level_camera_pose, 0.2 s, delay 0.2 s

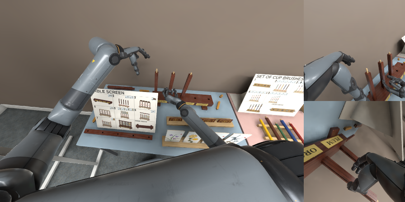R 133 554 482, 8 -1 100, -100 5 8, 36, tips 17 20 124, 26 73 124, 6 73 124, -13 42 61. L -53 344 490, 46 89 7, -40 28 -88, 96, tips 17 13 122, 29 -106 123, 6 -107 125, -13 -40 67. Base. Head -12 55. Camera 721, 0 82 57, 100 0 0
R533639371508499600400505508036t500500500i500500500m500500500r500500500 L487586372546589507460528412096t500500500i500500500m500500500r500500500 B500500500 E500500

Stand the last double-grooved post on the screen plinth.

R533617365509498600401505509036t500501500i500501500r500498505 L486586372546589508461528412096
